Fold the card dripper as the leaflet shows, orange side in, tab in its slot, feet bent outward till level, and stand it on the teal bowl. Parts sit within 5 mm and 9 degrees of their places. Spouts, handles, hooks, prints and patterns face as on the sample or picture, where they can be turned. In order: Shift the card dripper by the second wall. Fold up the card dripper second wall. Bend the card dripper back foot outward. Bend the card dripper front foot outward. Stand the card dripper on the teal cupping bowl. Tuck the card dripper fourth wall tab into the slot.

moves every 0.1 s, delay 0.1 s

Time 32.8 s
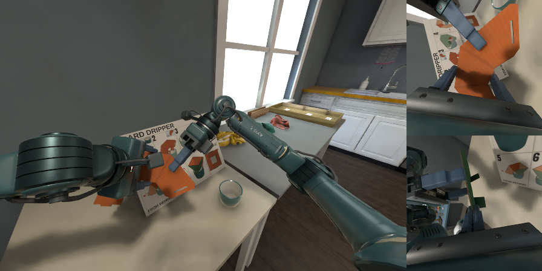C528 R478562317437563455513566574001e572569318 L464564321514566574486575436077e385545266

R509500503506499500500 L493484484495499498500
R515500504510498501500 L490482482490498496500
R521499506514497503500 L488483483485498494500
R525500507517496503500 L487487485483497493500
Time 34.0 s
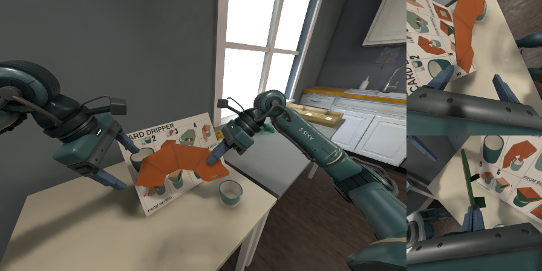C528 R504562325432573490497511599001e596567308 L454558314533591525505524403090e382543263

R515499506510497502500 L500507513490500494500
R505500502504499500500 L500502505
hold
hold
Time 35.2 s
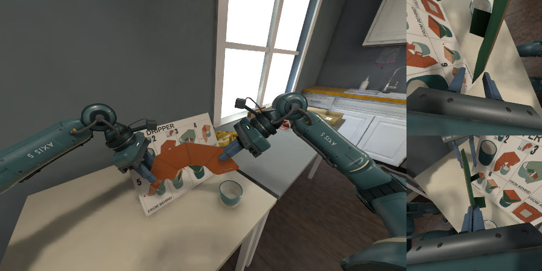C528 R512561328430571500493493600001e605567301 L463577328542590509507507400036e391553273

L499500500
hold
hold
hold
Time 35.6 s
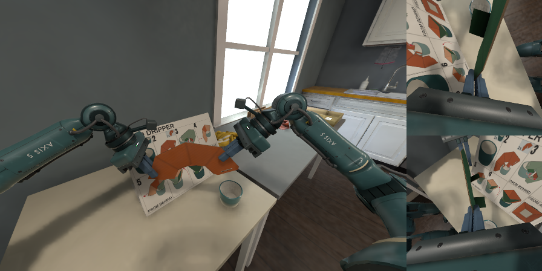C528 R512561328430571500493493600001e605567301 L463577328542590509507507400002e391553272

hold
R503502499496506501500 L504501498495494500500
R507504498493513501500 L507503495489488499500
R509505497491516502500 L510503493487485499500
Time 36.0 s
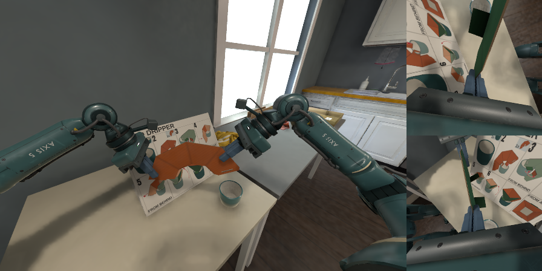C528 R513562328429571504502497600001e607567298 L464578327542591505514499401001e392553273

R508506497490517502500 L510503493487485499500
R508505498490517502500 L511503494487486499500
R508505498490516501500 L511502495487486499500
R507504498491516501500 L512501494487485499500
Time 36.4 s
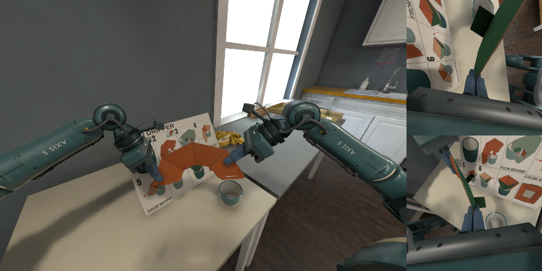C528 R516564327429570511524509597001e612565293 L468579324542591497530483406001e394553275

R506504498491516502500 L512501495487485499500
R506504498490516502500 L512500495488485499500
R506504498490516502500 L513500496488485499500
R506504498490516502500 L513499496488485499500
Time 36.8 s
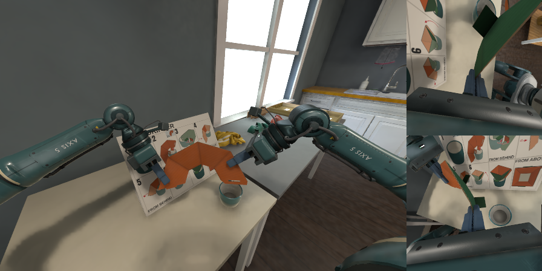C528 R518566327431570519546522586001e616562288 L473579322544589489548466419001e397553278

R506504498490516502500 L514499496488485499500
R505503498490516502500 L514499497488484499500
R505503498490516502500 L514499498488484499500
R504503498490516502500 L515498499488484499500
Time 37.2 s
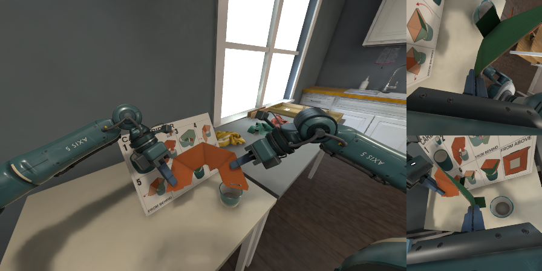C528 R521568327435571526564534569001e619559285 L479578320548586482562452438001e400553280

R504503499490516502500 L515498500488484500500
R504503499490515502500 L515497500488484500500
R504503499490515502500 L515497501489484500500
R504502499490516502500 L516497502489484500500
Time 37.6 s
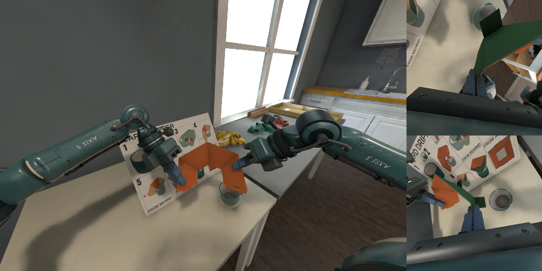C528 R522569327440573531577544546001e620557284 L485577319553582477572442462001e404554282

R503502500490516502500 L516497503489484500500
R503502500489515502500 L516498503489484500500
R503502500489515502500 L516498504489483500500
R503501500490516502500 L516497505489483500500
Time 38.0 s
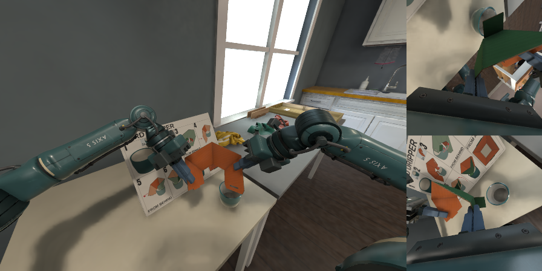C528 R524570327446576535584550520001e620558285 L492576319558577474577438488001e407554284

R502501500490516502500 L516497506490483500500
R502501501490515503500 L516498507490483501500
R502501502490515503500 L516498508490483501500
R502501502489516503500 L516498508490483501500
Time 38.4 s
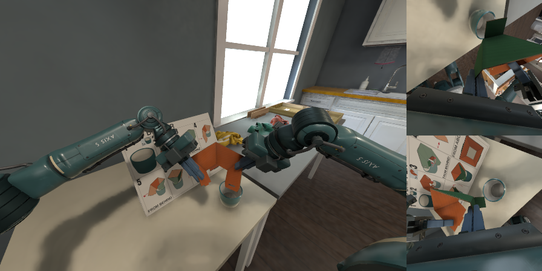C528 R525571328452579538584554493001e617559288 L499574321564573474577438515001e411553286

R502501502489516502500 L516498509490483501500
R502501502490516502500 L515499510490484501500
R503500503490516502500 L515499510491483501500
R503500503490515503500 L515499510491483501500
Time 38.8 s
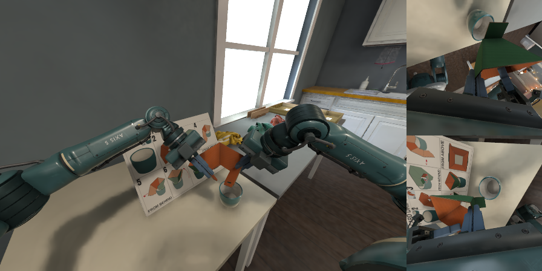C528 R526572330460583538578553466001e614561293 L506573323568569477571443541001e414553287

R502500503491514502500 L514499510492485502500
R501499502494509502500 L509500508495490502500
R501499501497504501500 L503501505498495501500
hold
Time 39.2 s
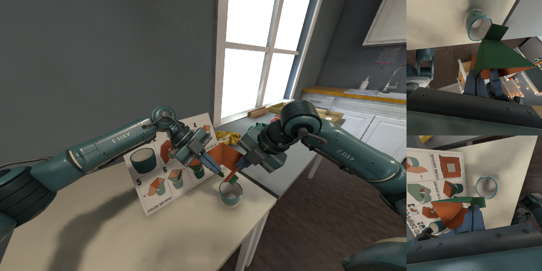C528 R527572331464586536569551448001e611562296 L511572326571568481564450558001e417552288

hold
R499498499499502500500 L500502501502498502500
R497498498498505500500
R497498498498505500500 L500503500503498502500
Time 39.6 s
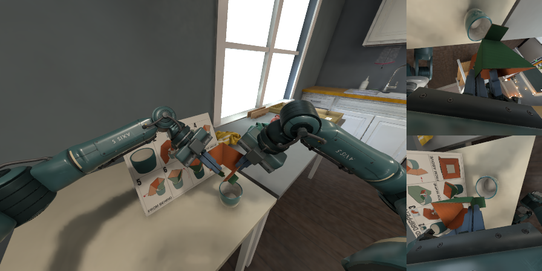C528 R527572331465586537566550444001e610562297 L512572326571568482563450559001e417551288

L500503500503499502500
R499498499499500499500
hold
hold
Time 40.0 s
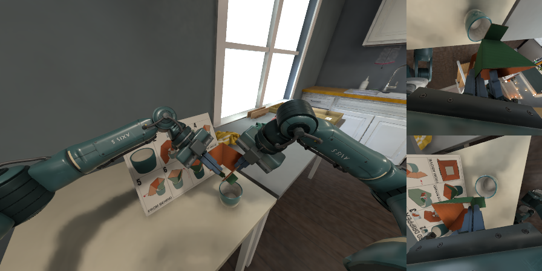C528 R526572331467587537565549442001e609562298 L512572326571569483563449559001e417551288

hold
hold
R500498499500499500500 L498503501503502502500
L497504500504504502500
L497504500504503502500
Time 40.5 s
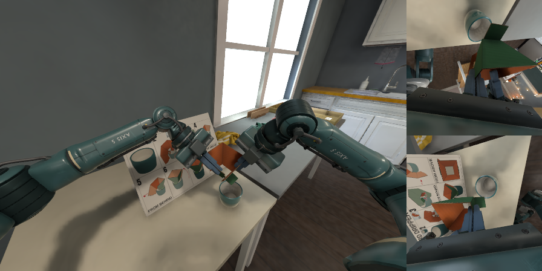C528 R526572331467587537565549443001e608562299 L512572325570569483565449557001e417551288

R500499499 L498503501
hold
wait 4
R500498498500499500500 L499502501
L499502501502500502500
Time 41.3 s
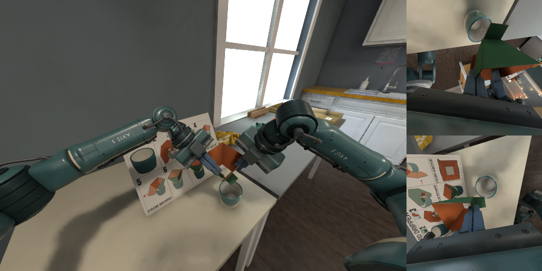C528 R526572331467587538565549443001e608562299 L511573325569570482566448554001e417551288

R499498498500500499500 L499503501
R498498499499501499500 L500503501503500502500
R498498499499501500500 L499503500503500503500
R498498498499502500500 L499503500504500503500
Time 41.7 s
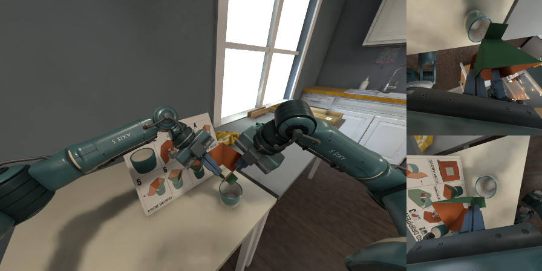C528 R526572330469587538565549442001e607562299 L512573325568571483567448553001e417551288

L500503500
R498498499499501500500 L499503501503500502500
R499498499499501500500 L499503501
hold
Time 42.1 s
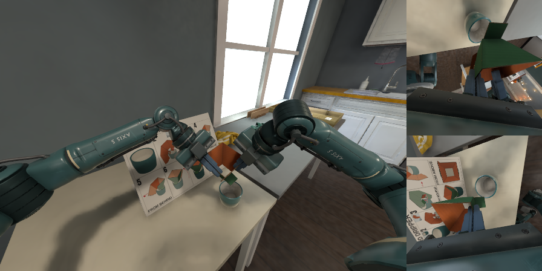C528 R525572330470587539563549440001e606563300 L512573324567572484568448551001e417550288

hold
hold
L500500500500500500500
hold
hold
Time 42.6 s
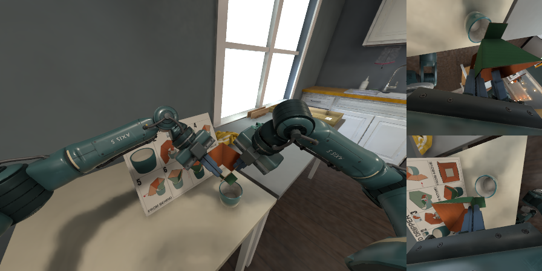C528 R525572330471587539563549439001e606562301 L512573324568572484568448552001e417550288

hold
L500500500500500500500
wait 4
L500500500500500500517
hold
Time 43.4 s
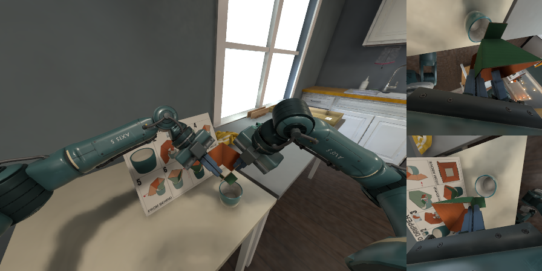C528 R525571330471587539563548439001e606562301 L512573324568572484568448552002e417550288

hold
hold
hold
hold
L485486504502500502500
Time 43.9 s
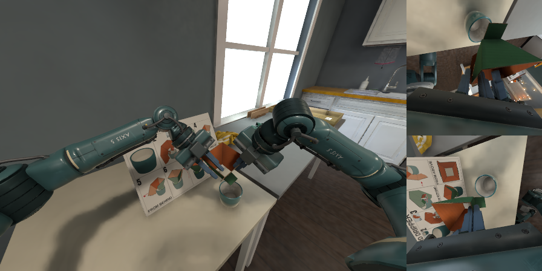C528 R525571330470587539563548439001e606562301 L512573324568572484568448552018e417550288

R501501500500501500500 L471472507503500503500
R504503500498505501500 L463469503
R508506499495511502500 L466478496
R511510499493515503500 L473486493
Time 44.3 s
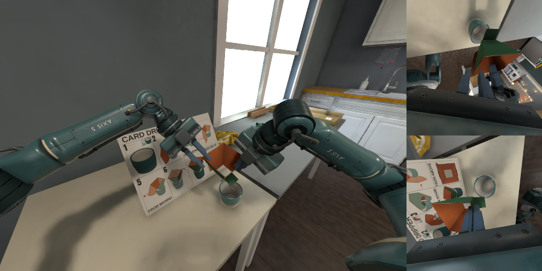C528 R526572330471588538560548435001e606562301 L500563325566574486569448550018e412545286

R510513499493516503500 L480492492
R509517500493517503500 L485497492
R508520500493517503500 L487499492
R506522499493517503500 L489500493
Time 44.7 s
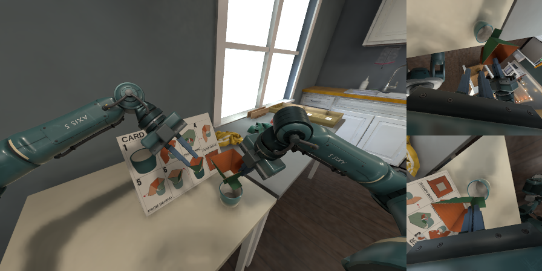C528 R530578330476591535540542419001e609563298 L492560322566574486569448550018e404544283

R504522498493515503500 L491499494
R503515499496510502500 L494500496
R502506500498504501500
R500501500
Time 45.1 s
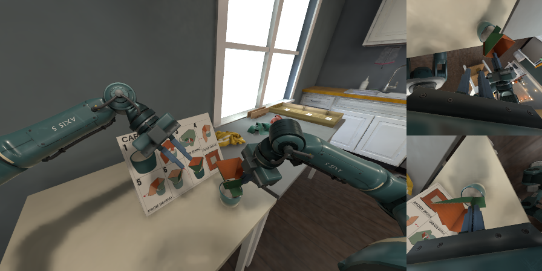C528 R532585329479592532523537410001e610566295 L489560320566574486569448550018e401544280

hold
hold
hold
R500507500
R499513501
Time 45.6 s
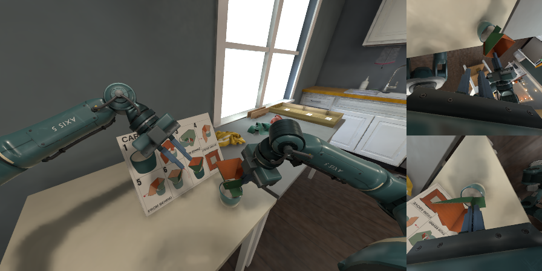C528 R532586329479592532523536410001e610566295 L489560320566574486569448550018e400544280

R500515500
R500512500
R500509500
R500507500
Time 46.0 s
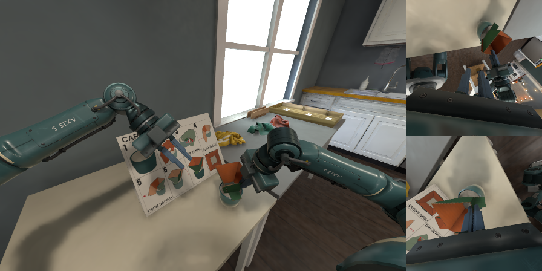C528 R532591330479592532523536410001e611567293 L489560320566574486569448550018e400544280

R500504500
hold
hold
R500501500500500500519
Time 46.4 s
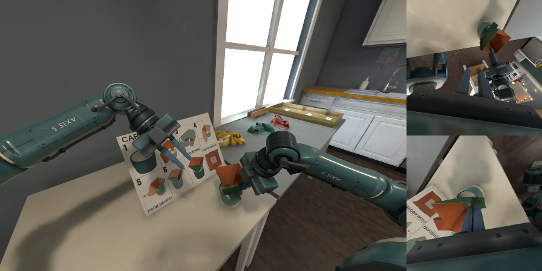C528 R532593330479592532523536410001e612567293 L489560320566574486569448550018e401544280

hold
hold
hold
hold
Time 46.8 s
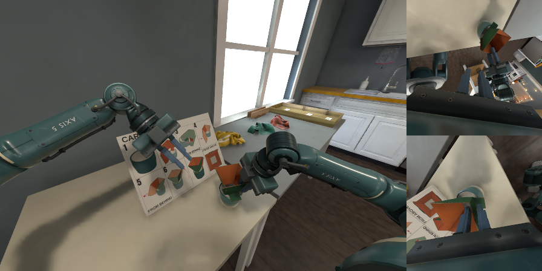C528 R532593330479592532523536410020e612567293 L489560320566574486569448550018e401544280

hold
hold
hold
hold
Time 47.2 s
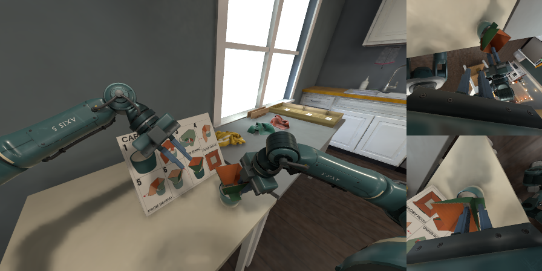C528 R532593330479592532523536410020e612567293 L489560320566574486569448550018e400544280

R503488496
R508474493
R516461493
R522456496
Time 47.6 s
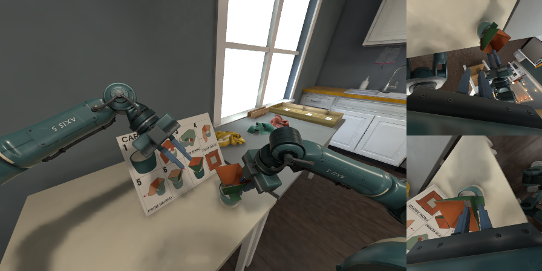C528 R533588328479592532523536410020e613565292 L489560320566574486569448550018e401544280

R527457500
R527464504
R518479504
R508491502
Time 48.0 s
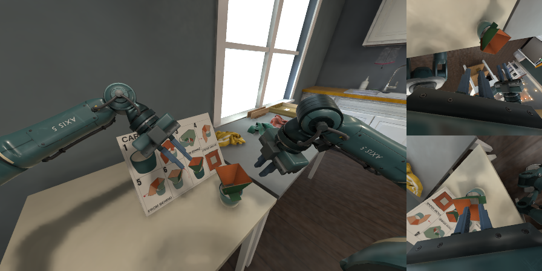C528 R544570328479592532523537410020e618556288 L489560320566574486569448550018e400544280

hold
hold
hold
hold
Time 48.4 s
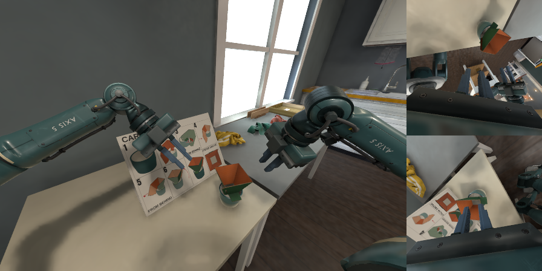C528 R546569328479592532523536410020e618555288 L489560320566574486569448550018e401544280

hold
hold
hold
hold
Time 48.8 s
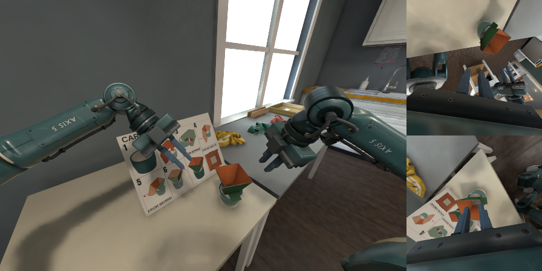C528 R545569328479592532523536410020e618556288 L489560320566574486569448550018e400544280

hold
hold
hold
hold
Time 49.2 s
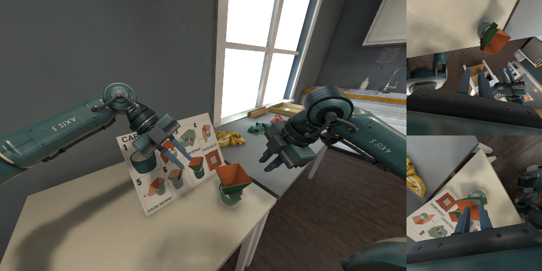C528 R545569328479592532523536410020e618556288 L489560320566574486569448550018e400544280

done
